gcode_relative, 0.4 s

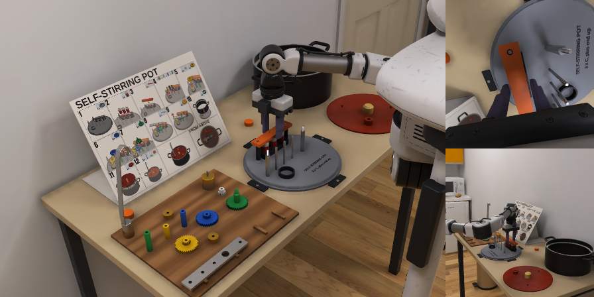R 717 -32 75, 0 1 -100, -99 -13 0, 38. Base. Camera -193 831 835, 67 -50 -54, -63 -78 -6

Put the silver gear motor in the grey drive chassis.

G91 G1 X-1.0 Y27.5 Z20.4 A0.0 B0.0 C-4.8 S49.8
